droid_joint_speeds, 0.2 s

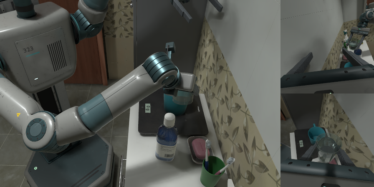R joints 82 -5 -57 71 -89 79 -42, 613 269 261, -11 68 -72, 93 32 17, 76. L joints 151 5 103 124 94 98 -147, 488 518 431, 91 -27 -32, -34 -93 -17, 128. Torso joints 647. Camera 946 -275 786, -54 52 -66, 69 72 1

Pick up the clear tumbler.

[0.11, -0.41, -0.17, -0.46, 0.00, 0.08, -0.68, 0.52, 0.00, 0.00, 0.00, 0.00, 0.00, 0.00, 0.00, 0.00, 0.000]
